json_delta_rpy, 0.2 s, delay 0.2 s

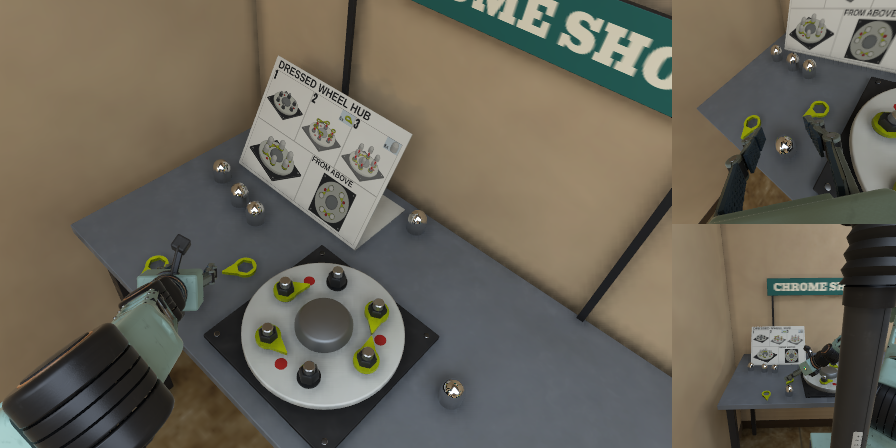R 497 205 119, 49 57 -66, 76 -65 0, 69. Base. Camera 236 -403 951, 50 45 -74, 71 -70 6

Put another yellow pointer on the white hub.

{"arm": {"position": {"x": -7.0, "y": 40.0, "z": -14.6}, "rotation": {"roll": -0.5, "pitch": 0.4, "yaw": -2.7}}}
